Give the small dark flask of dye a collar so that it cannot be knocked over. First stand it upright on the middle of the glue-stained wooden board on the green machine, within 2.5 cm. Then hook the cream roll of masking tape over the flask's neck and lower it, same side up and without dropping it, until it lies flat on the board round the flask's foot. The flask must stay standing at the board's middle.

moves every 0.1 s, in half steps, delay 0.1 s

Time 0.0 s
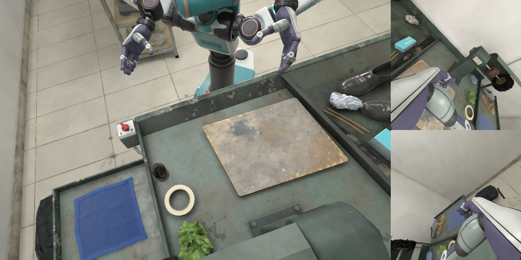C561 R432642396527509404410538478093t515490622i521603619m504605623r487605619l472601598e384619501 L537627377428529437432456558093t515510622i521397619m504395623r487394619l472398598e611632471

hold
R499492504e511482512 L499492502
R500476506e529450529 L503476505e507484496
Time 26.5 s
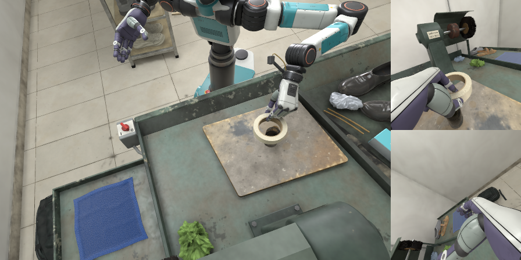C561 R432627396527509404410538478093t515490622i521603619m504605623r487605619l472601598e398593510 L544685363454587484498517598000t516462622i516437622m507467570r492471564l483469557e625661452

L524502517
L510500507
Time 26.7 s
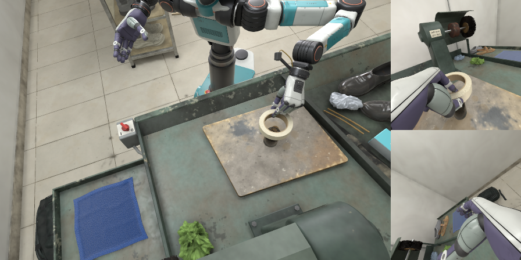C561 R432627396527510404410538478093t515490622i521603619m504605623r487605619l472601598e398593510 L549685367454587485500517598000t516462622i516437622m507467570r492471564l483469557e626662461

hold
hold
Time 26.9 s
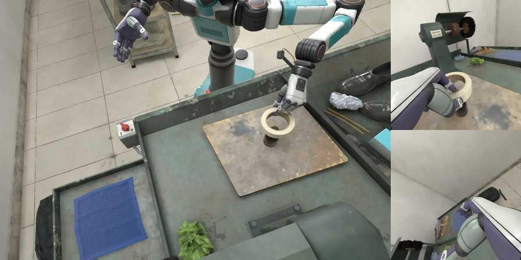C561 R432627396527509404410538478093t515490622i521603619m504605623r487605619l472601598e398593510 L550685367454587485500517598000t516462622i516437622m507467570r492471564l483469557e626662461

hold
L501520498506500502500
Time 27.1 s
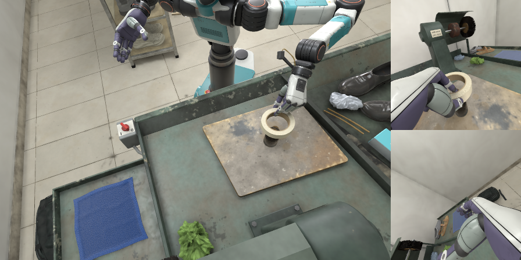C561 R432627396527510404410538478093t515490622i521603619m504605623r487605619l472601598e398593510 L550686367454587485500517599000t516462622i516437622m507467570r492471564l483469557e626662461

L501542496509500505500
L501552498505500504500
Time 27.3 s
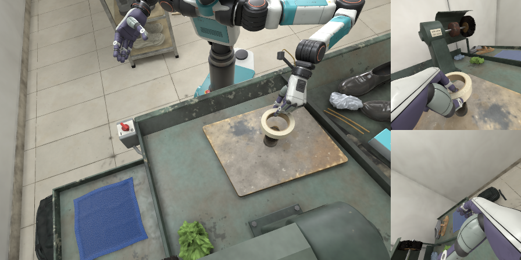C561 R432627396527510404410538478093t515490622i521603619m504605623r487605619l472601598e398593510 L550689367453587488500514599000t516462622i516437622m507467570r492471564l483469557e626661460

L500556500502500501500
L499556502e500506500
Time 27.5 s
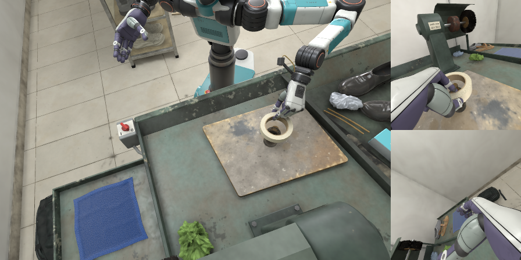C561 R432627396527510404410538478093t515490622i521603619m504605623r487605619l472601598e398593510 L550693367452587489500513599000t516462622i516437622m507467570r492471564l483469557e626661460

L499556502e500510500
L501556502e499506498
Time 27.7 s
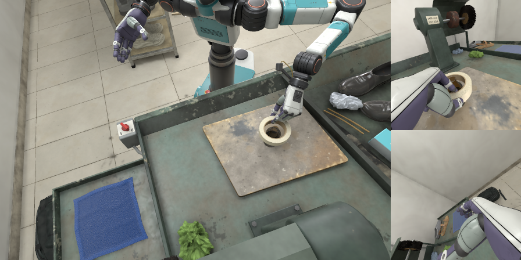C561 R432627396527509404410538478093t515490622i521603619m504605623r487605619l472601598e398593510 L550700367452587489500512599000t516462622i516437622m507467570r492471564l483469557e626662460

L502554501e499506496
L500546500
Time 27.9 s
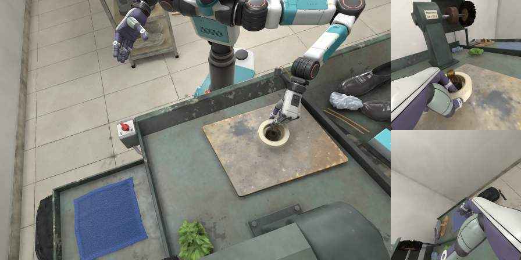C561 R432627396527510404410538478093t515490622i521603619m504605623r487605619l472601598e398593510 L550708367452587489500512599000t516462622i516437622m507467570r492471564l483469557e626663460

L500538500
L499528502
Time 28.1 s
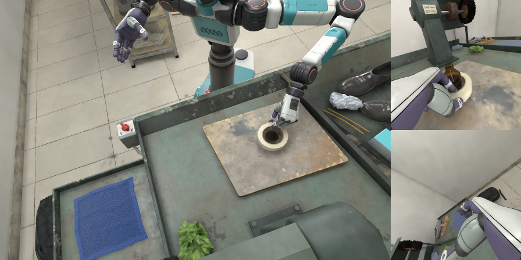C561 R432627396527509404410538478093t515490622i521603619m504605623r487605619l472601598e398593510 L550713367452587489500512599000t516462622i516437622m507467570r492471564l483469557e625663459

L499520502
L500510500t505463476m500500499
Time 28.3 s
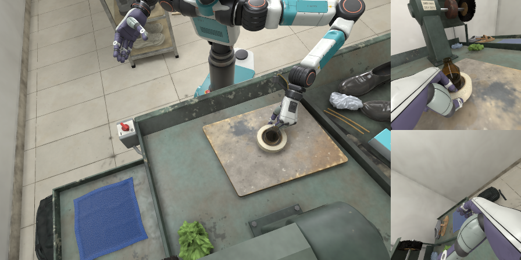C561 R432627396527510404410538478093t515490622i521603619m504605623r487605619l472601598e398593510 L550716367452587489500512599000t516462622i516437622m507467570r492471564l483469557e625664459

L500502500
hold
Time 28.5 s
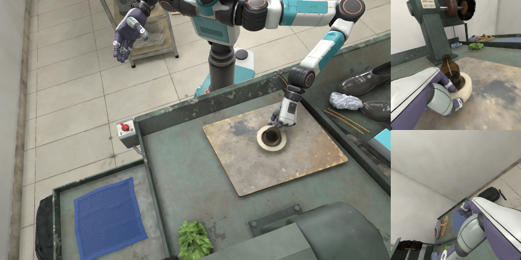C561 R432627396527510404410538478093t515490622i521603619m504605623r487605619l472601598e398593510 L550717367452587489500512599000t516462622i516437622m507467570r492471564l483469557e625664458

hold
Lt502479490i504522493r500500499
Lt501500500i500501500r500500501l500500501
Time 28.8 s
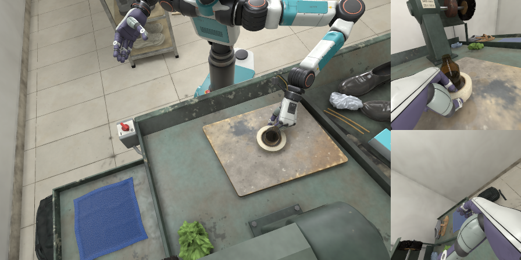C561 R432627396527510404410538478093t515490622i521603619m504605623r487605619l472601598e398593510 L550717367452587489500512599000t515462622i516437622m507467570r492471564l483469557e625664458

Lt500501500i500499500r499500500l499500500
Lr500500499l500500499
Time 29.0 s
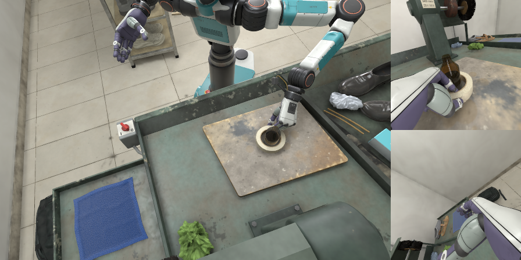C561 R432627396527510404410538478093t515490622i521603619m504605623r487605619l472601598e398593510 L550717367452587489500512599000t515462622i517437623m507467570r492471564l483469557e625664458

Lt500500499i499500500r500500499l501500500
Lt500500499l501500500
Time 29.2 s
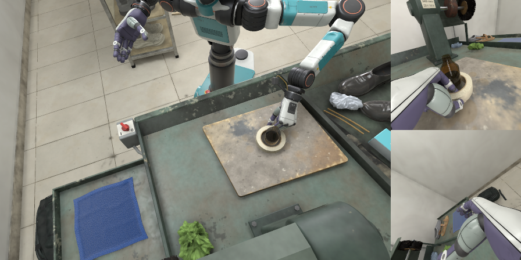C561 R432627396527510404410538478093t515490622i521603619m504605623r487605619l472601598e398593510 L550717367452587489500512599000t515465622i516435623m507467570r492471564l482469556e625664458

Lt500504499i499496500m500500501r500500501l500500501
Lt500508500i500493500m500500503r499499505l500500506
